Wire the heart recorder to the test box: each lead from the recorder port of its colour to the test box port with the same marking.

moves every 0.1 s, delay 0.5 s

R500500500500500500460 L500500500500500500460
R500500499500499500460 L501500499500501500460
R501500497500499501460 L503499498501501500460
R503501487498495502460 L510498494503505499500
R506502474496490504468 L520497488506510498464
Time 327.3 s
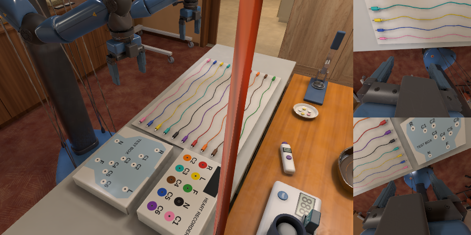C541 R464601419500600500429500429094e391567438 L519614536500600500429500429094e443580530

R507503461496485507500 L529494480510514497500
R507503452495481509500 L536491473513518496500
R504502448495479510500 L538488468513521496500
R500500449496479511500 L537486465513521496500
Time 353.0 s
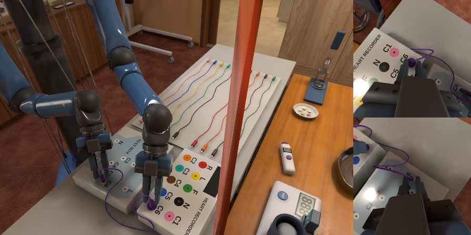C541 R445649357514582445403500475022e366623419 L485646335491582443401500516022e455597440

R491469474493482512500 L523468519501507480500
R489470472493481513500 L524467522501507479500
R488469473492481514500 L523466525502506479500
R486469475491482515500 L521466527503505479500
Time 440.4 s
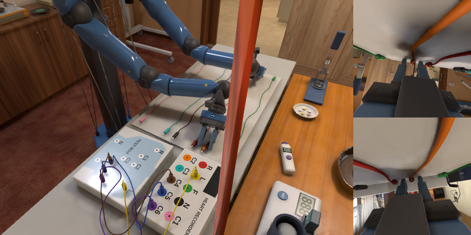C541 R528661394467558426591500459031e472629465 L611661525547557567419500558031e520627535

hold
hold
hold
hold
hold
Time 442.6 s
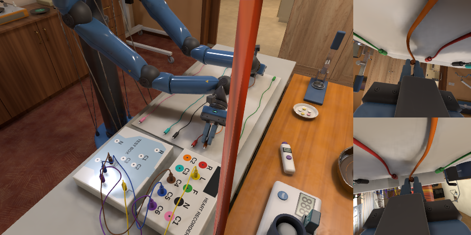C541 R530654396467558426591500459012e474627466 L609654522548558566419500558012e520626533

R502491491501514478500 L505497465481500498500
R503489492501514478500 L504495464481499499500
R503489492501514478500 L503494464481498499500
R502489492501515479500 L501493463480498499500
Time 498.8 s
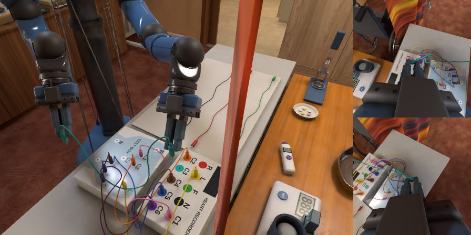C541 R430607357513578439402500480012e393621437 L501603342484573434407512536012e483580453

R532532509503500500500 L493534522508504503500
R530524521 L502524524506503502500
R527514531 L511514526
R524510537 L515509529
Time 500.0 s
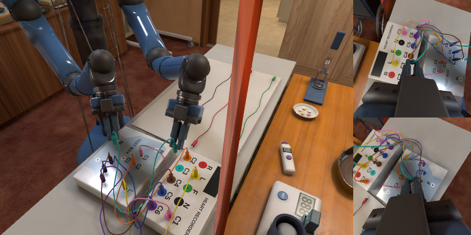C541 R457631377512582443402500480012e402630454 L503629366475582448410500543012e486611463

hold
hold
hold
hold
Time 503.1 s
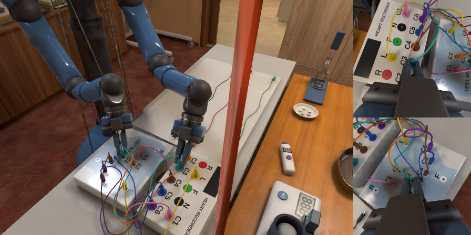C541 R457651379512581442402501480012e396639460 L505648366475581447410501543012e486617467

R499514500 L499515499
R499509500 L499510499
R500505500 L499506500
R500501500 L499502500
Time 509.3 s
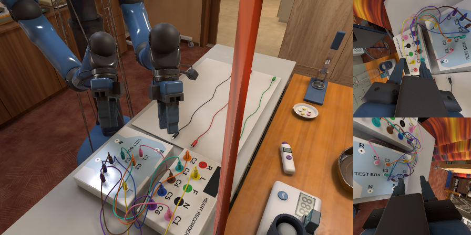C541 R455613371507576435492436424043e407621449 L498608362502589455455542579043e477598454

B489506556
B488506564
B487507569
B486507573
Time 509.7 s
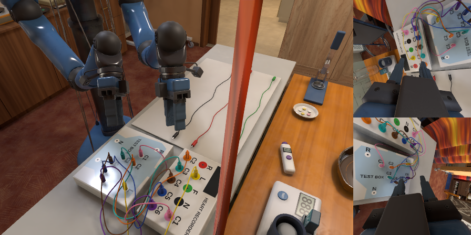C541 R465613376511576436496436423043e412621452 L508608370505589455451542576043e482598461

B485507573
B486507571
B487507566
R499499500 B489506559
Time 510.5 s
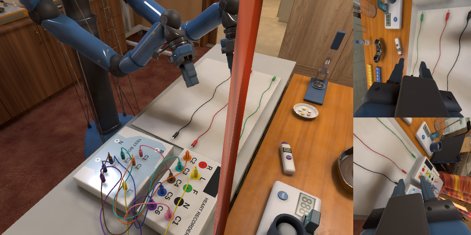C541 R523612432536576445527436428043e445621479 L566608443523589460424542550043e505598515

hold
hold
hold
hold
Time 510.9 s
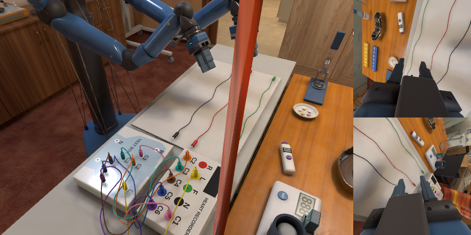C541 R536612453542576450536436433043e452621490 L576607470528589464418542540043e507598533

hold
hold
hold
hold
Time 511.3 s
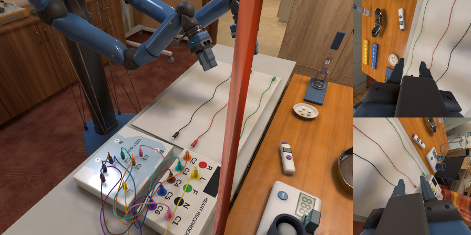C541 R536613453542576451536436432043e452621490 L577608469528589464419542540043e508598533

R499501498500500501500 L501502501501500500500
R498504496499500502500 L502506505502499499500
R495511489496500506500 L507516515506498497500
R491519482494499511500 L511528525511497496500
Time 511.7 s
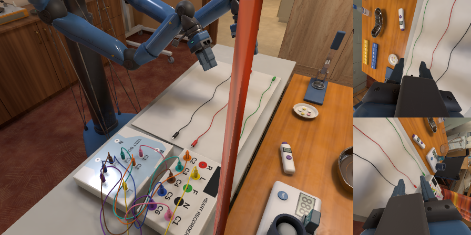C541 R536612453542576450536436432043e452621490 L577608470528589464418542540043e508598534

R487526475492499516500 L514538534516496495500
R484530471491499519500 L515542540519496493500
R482531470491498520500 L513542545520497493500
R479530470491497521500 L510540549521497494500
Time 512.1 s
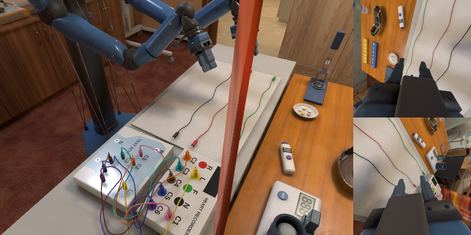C541 R535616449537577448541436435043e452622490 L579613474531590471419541541043e507600534

R476530470492497522500 L508538552523496494500
R475530470492497523500 L505535553524497494500
R473529471493497525500 L502532554525497495500
R471528472494496526500 L499528555526497496500
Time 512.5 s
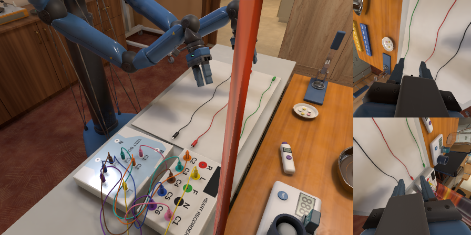C541 R527629437516577438560443444043e450624487 L585631492540592498420536548043e505610537

R470526473495496526500 L496523555527498497500
R470525476496496525500 L493518552526498497500
R473521479497497522500 L492513545524499498500
R478516484498498518500 L493509536520499499500
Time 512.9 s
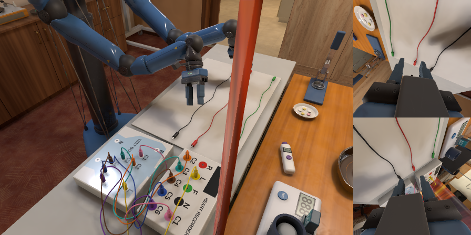C541 R516643424492571430581464453043e447626484 L587646516547582533420523556043e500622542

R486509490498498512500 L495505522512499499500
R493504496499499506500 L497502510506499499500
R498501499
L499500501
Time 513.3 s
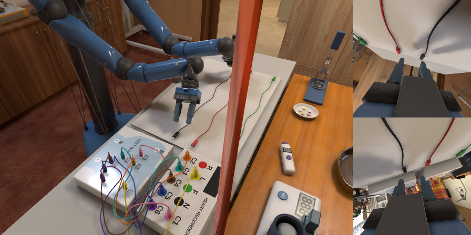C541 R504653413472561426591493459043e445629480 L584654537548563561420504559043e494633548

hold
hold
hold
hold
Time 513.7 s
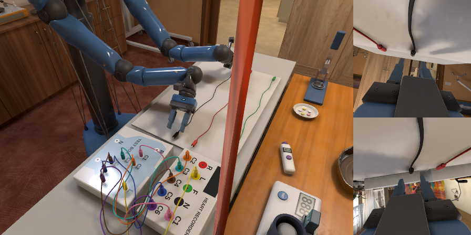C541 R501655411468557425592500461043e444629480 L583655542548557566419500559043e492636549

hold
hold
R500499501
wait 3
R500503499500500500488 L501502500500500500488
R500507499 L502506500
R501511499 L503510500
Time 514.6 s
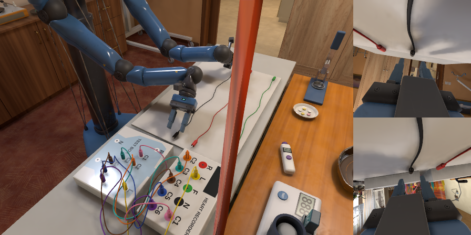C541 R501655412468557425592500461043e444629480 L583655542548557566419500559043e492636550

R501513499 L502513500
R500511500 L501511500
R500507500 L500507500
L500503500
hold
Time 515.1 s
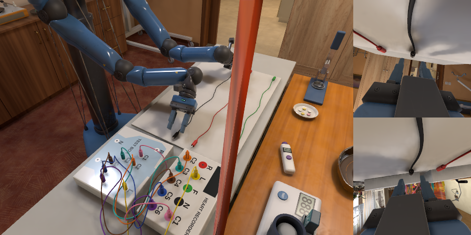C541 R501658411468557425592500461043e444629480 L584658542548557567419500559031e492635550

R500501500 L500501500500500501500
R500501500500500500470 L500501500500500501469
hold
hold
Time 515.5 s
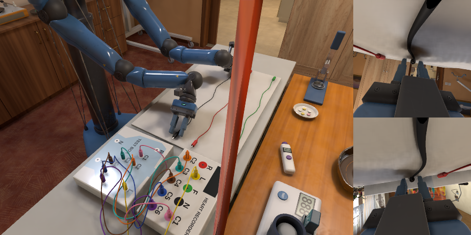C541 R501661411468557425592500461031e444629480 L584661542548557566419500559031e492635550

hold
hold
hold
hold
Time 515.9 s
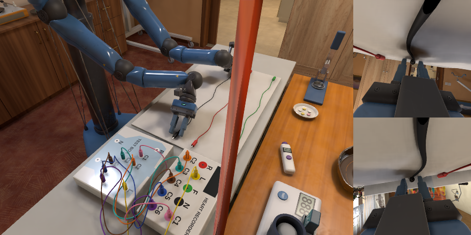C541 R501661411468557424592500461031e444629480 L584661542548557567419500559031e492635550

hold
R501499500 L499499500
R502496501 L499495498
R504485505 L497485495
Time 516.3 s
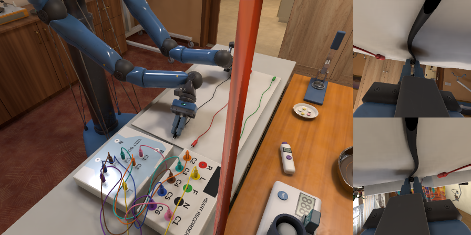C541 R501661411468557425592500461012e444629480 L584661542548557566419500559012e492635550

R505475509500500499500 L495475492499500499500
R507470512500502496500 L497471488496500499500
R511471515500503492500 L502473484494499498500
R515478517500505485500 L510483481489498496500
R516486518500507479500 L517493480484497495500
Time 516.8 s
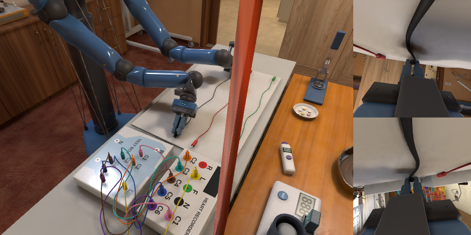C541 R503657413468557425592500461012e445628480 L583657540548558566419500559012e492635549

R517489519501509476500 L520496479482497495500
R517489521502509475500 L520496477480497495500
R517488521503509475500 L519495476479496495500
R516488522504510476500 L518493477479495495500
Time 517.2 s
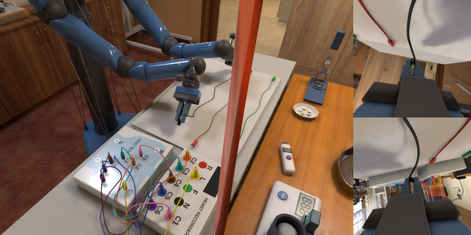C541 R508646419474562426588484455012e447626482 L586648533549564559418511556012e495630545

R517486523504510476500 L517491476479494496500
R517486523505510475500 L517490475478493497500
R515486524507510476500 L516488475477493498500
R515484526508510476500 L514486475477492498500
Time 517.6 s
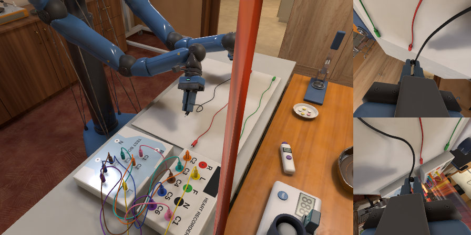C541 R515642427488571430572458445012e448626485 L594646524551574544417530546012e501622544

R514483527508510477500 L513483476477491498500
R513482527509511477500 L513481475477491499500
R512481528511511478500 L512480475477491501500
R512480529512510478500 L511477476476490502500
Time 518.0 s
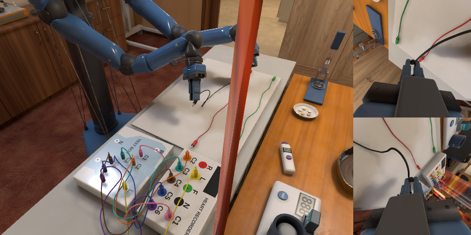C541 R522636438505578437543441431012e449626488 L601642513551583523415546524012e507613543

R510480529513510478500 L510474477476489502500
R509479530514510479500 L509473477476489503500
R507478531514509481500 L508471478476489504500
R506478531515509481500 L508468480476489505500
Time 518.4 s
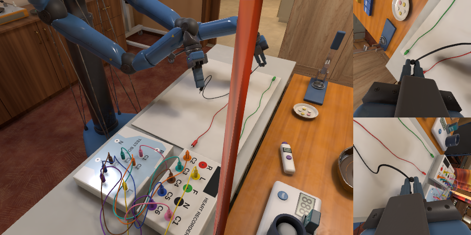C541 R528628450524581446509443419012e449626491 L607634502550587500414550495012e512603543

R504478531516508482500 L507467481476489506500
R503477530516507484500 L506466482477489506500
R502480526515506486500 L505469485480490506500
R501484522513505489500 L504474489483492505500
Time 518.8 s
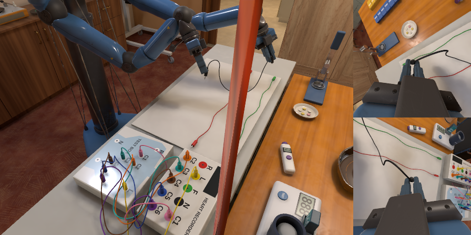C541 R532619463543580457481462410012e449626494 L611622491548585477415538463012e516593544

R500490514508503493500 L502483493489496503500
R500495506503502497500 L501493497495498501500
R500498501501501499500 L501497499
L500499499500500500500
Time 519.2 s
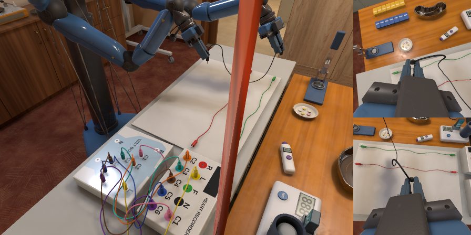C541 R534608477559575472463494407012e449626497 L614607483546577455422510438012e519583545

hold
hold
hold
B501500496
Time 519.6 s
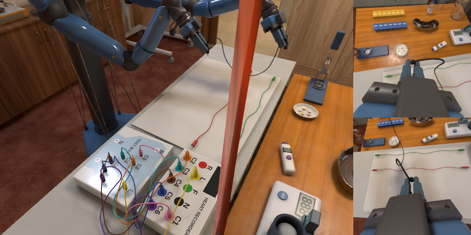C541 R534606480562574474460501408012e449626498 L615604482546574451424504435012e520581546

B502499488
B504497477
B507496466
B509495456
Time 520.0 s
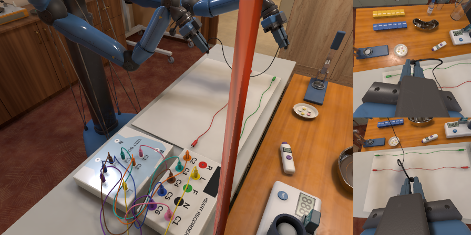C541 R534606480562574474460501408012e449626498 L615603481546574451424504436012e520581546

B510494447
B511493440
B513493434
B514492428
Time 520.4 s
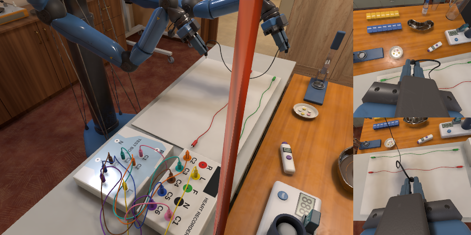C541 R530606469560574470454500411012e446626492 L610603466542574448420504441012e520581536

B514492425
B514491423
B514491422
B514491423
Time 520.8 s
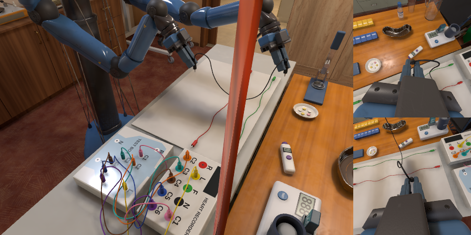C541 R511606436553574458437501422012e436626478 L589603416530574440409504459012e516581508

B514492427
B513492432
B512493438
B511494445
